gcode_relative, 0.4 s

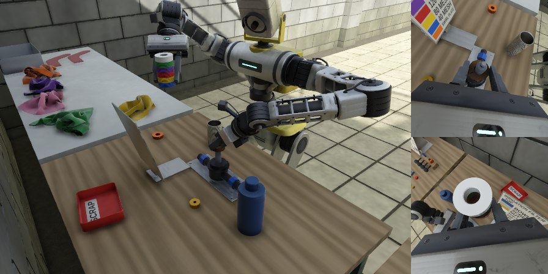R 539 73 371, 50 50 -71, 71 -70 0, 46. L 412 144 136, 7 -70 -71, -100 -9 0, 44. Base. Camera 965 749 644, -55 -66 -51, -76 65 -3

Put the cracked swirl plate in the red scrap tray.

T1 G91 G1 X0.0 Y0.0 Z0.0 A0.0 B0.0 C0.0 S36.4
T2 G91 G1 X-0.4 Y1.7 Z59.2 A0.0 B0.0 C0.0 S34.6
